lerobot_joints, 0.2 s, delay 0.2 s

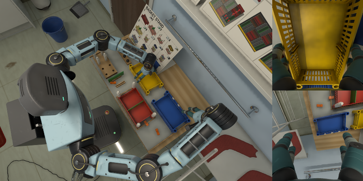R joints 114 33 -93 52 -80 110 111, 574 -287 369, 0 0 -100, 0 100 0, 112, tips 19 -66 131, 19 66 131, -19 66 131, -19 -66 131. L joints 78 27 -90 73 -99 82 55, 551 134 60, 0 0 -100, 99 13 0, 112, tips 18 79 124, 19 -80 122, -19 -80 122, -19 79 123. Torso joints 755. Base. Camera 271 -231 1066, 16 27 -95, 92 -39 4
{"right_j1.pos": 113.8, "right_j2.pos": 32.8, "right_j3.pos": -92.5, "right_j4.pos": 52.3, "right_j5.pos": -80.3, "right_j6.pos": 110.4, "right_j7.pos": 110.7, "right_grip.pos": 100, "right_thumb_x.pos": 18.6, "right_thumb_y.pos": -65.9, "right_thumb_z.pos": 131.1, "right_index_x.pos": 18.6, "right_index_y.pos": 65.7, "right_index_z.pos": 131.2, "right_middle_x.pos": -18.6, "right_middle_y.pos": 65.7, "right_middle_z.pos": 131.2, "right_ring_x.pos": -18.6, "right_ring_y.pos": -65.7, "right_ring_z.pos": 131.2, "left_j1.pos": 78.0, "left_j2.pos": 26.8, "left_j3.pos": -89.9, "left_j4.pos": 73.4, "left_j5.pos": -99.2, "left_j6.pos": 81.9, "left_j7.pos": 54.7, "left_grip.pos": 100, "left_thumb_x.pos": 18.2, "left_thumb_y.pos": 78.9, "left_thumb_z.pos": 123.6, "left_index_x.pos": 18.6, "left_index_y.pos": -79.8, "left_index_z.pos": 122.2, "left_middle_x.pos": -18.6, "left_middle_y.pos": -79.9, "left_middle_z.pos": 122.4, "left_ring_x.pos": -18.6, "left_ring_y.pos": 79.4, "left_ring_z.pos": 122.6, "t1.pos": 755.0, "forward.pos": 0.0, "left.pos": 0.0, "turn_left.pos": 0.0}

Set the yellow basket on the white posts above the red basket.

{"right_j1.pos": 113.8, "right_j2.pos": 32.7, "right_j3.pos": -92.6, "right_j4.pos": 52.1, "right_j5.pos": -80.3, "right_j6.pos": 110.4, "right_j7.pos": 110.6, "right_grip.pos": 100, "right_thumb_x.pos": 18.6, "right_thumb_y.pos": -65.8, "right_thumb_z.pos": 131.2, "right_index_x.pos": 18.6, "right_index_y.pos": 65.7, "right_index_z.pos": 131.2, "right_middle_x.pos": -18.6, "right_middle_y.pos": 65.7, "right_middle_z.pos": 131.2, "right_ring_x.pos": -18.6, "right_ring_y.pos": -65.7, "right_ring_z.pos": 131.2, "left_j1.pos": 77.9, "left_j2.pos": 26.7, "left_j3.pos": -89.9, "left_j4.pos": 73.2, "left_j5.pos": -99.2, "left_j6.pos": 81.8, "left_j7.pos": 54.6, "left_grip.pos": 100, "left_thumb_x.pos": 18.4, "left_thumb_y.pos": 47.8, "left_thumb_z.pos": 133.7, "left_index_x.pos": 18.6, "left_index_y.pos": -37.6, "left_index_z.pos": 133.7, "left_middle_x.pos": -18.6, "left_middle_y.pos": -36.1, "left_middle_z.pos": 133.9, "left_ring_x.pos": -18.6, "left_ring_y.pos": 36.4, "left_ring_z.pos": 134.0, "t1.pos": 754.9, "forward.pos": -0.1, "left.pos": 0.0, "turn_left.pos": 0.0}
